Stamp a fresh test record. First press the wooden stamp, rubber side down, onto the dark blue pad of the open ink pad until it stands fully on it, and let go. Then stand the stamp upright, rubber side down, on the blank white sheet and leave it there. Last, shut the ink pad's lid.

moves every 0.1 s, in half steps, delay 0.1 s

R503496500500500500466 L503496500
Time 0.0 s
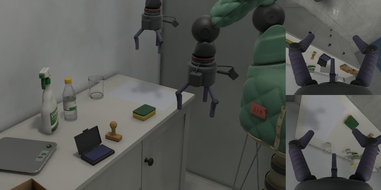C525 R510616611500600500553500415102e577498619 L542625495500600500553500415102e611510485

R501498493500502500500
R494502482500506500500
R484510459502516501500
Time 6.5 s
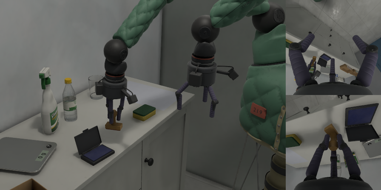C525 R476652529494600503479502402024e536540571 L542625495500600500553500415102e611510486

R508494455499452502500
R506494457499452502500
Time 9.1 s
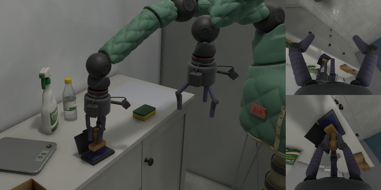C525 R463658508493600496575503434024e533561556 L542625495500600500553500415102e611510486

R503524500
R503520500
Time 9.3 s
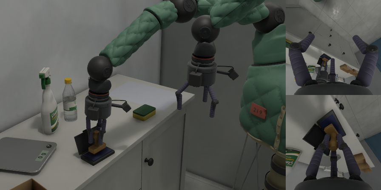C525 R463661508492600496575504434024e533562556 L542625495500600500553500415102e611510486

R503512500
hold
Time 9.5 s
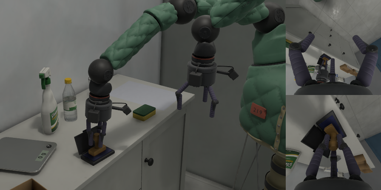C525 R463662508491600496575504434024e533563556 L542625495500600500553500415102e611510486

R504504501
hold
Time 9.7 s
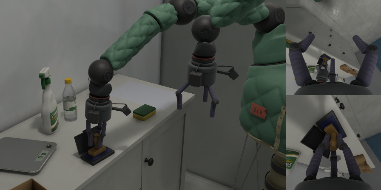C525 R463662508491599496575504434024e533563556 L542625495500600500553500415102e611510486

hold
R504504501500500500524
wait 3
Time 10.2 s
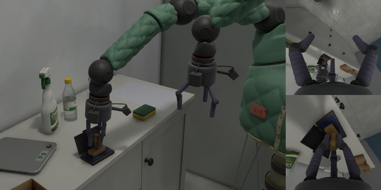C525 R463662508491599496575504434024e533563556 L542625495500600500553500415102e611510486

hold
hold
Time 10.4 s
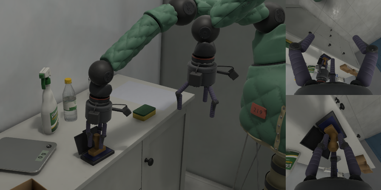C525 R463664508491600496575504434044e533563556 L542625495500600500553500415102e611510486

hold
hold
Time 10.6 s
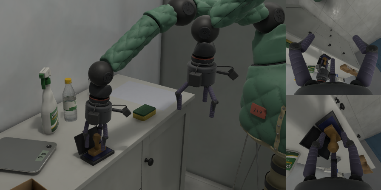C525 R463663508491600496575504434048e533563556 L542625495500600500553500415102e611510486

R504494501
R503490500
hold
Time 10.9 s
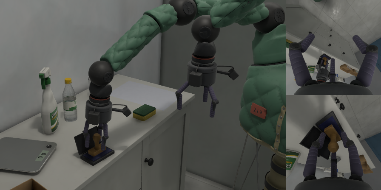C525 R463663508491600496575504434048e533563556 L542625495500600500553500415102e611510486

R503490500
hold
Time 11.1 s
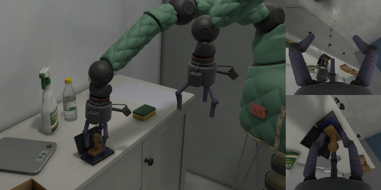C525 R463662508491600496575504434048e533563556 L542625495500600500553500415102e611510486

hold
hold
